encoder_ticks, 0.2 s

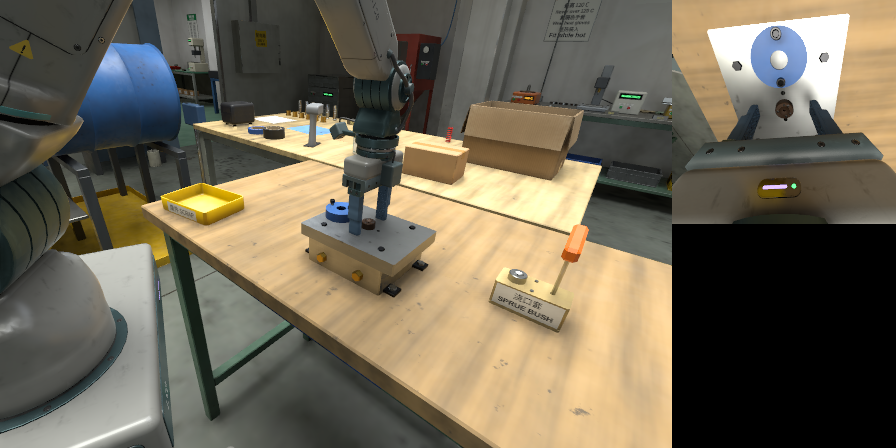R joints 15 30 32 110 -21 46 -84, 524 78 85, 0 0 -100, 93 37 0, 72. Torso joints 512. Base. Camera 215 -352 342, 43 78 -46, 88 -47 4
2223,2386,2407,3301,1808,2572,1093,72,512,0,0,2048

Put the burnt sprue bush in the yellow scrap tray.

2223,2386,2407,3301,1808,2572,1093,33,512,0,0,2048
